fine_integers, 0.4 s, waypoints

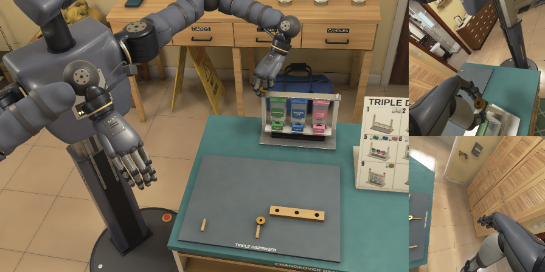R 484 -57 446, 0 0 -100, 100 0 0, 96, tips 15 -12 123, 21 106 124, 4 106 125, -13 107 122, -28 104 102. L 298 527 214, 0 1 -100, -2 100 1, 31, tips 16 -24 124, 24 -70 126, 7 -70 126, -10 -40 63, -21 -39 57. Base. Camera 1115 -275 1123, -60 39 -70, 63 77 -12
48357,-5745,44562,-22203,-22208,19,9600,1493,-1204,12306,2112,10564,12424,394,10632,12533,-1255,10668,12163,-2815,10435,10223,29775,52716,21442,390,-31387,-135,3112,1557,-2382,12391,2353,-6963,12558,652,-7027,12585,-982,-3964,6327,-2145,-3947,5741,0,0,0

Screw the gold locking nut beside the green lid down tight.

48382,-5822,44532,-22210,-22205,8,9600,1492,-1200,12307,2112,10562,12425,393,10631,12533,-1256,10666,12164,-2816,10434,10224,29630,52584,21424,14342,-27939,-159,3136,1575,-2411,12392,2348,-6950,12559,651,-7034,12582,-986,-3987,6481,-2139,-3919,5885,1,3,-2
